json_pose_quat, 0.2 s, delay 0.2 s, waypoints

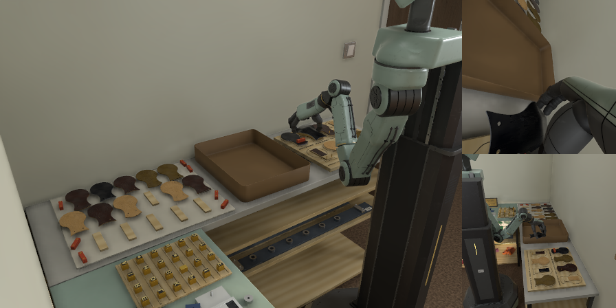R -79 -519 161, -34 -32 -88, 74 -67 -4, 84, tips 19 4 149, 31 108 150, 8 107 150, -13 48 78. Base. Camera 1086 681 879, -48 -75 -45, -84 55 -2
{"arm": {"position": [-0.079, -0.519, 0.161], "rotation": [0.078, 0.886, 0.396, -0.228], "gripper": 0.084, "thumb": [0.019, 0.004, 0.149], "index": [0.031, 0.108, 0.150], "middle": [0.008, 0.107, 0.150], "ring": [-0.013, 0.048, 0.078]}, "base": [0.000, 0.000, 0.000]}

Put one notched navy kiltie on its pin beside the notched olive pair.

{"arm": {"rotation": [0.078, 0.886, 0.396, -0.227], "gripper": 0.081, "thumb": [0.020, 0.006, 0.149], "index": [0.031, 0.106, 0.150], "middle": [0.008, 0.106, 0.150], "ring": [-0.013, 0.048, 0.077]}, "base": [-0.111, 0.000, -0.001]}
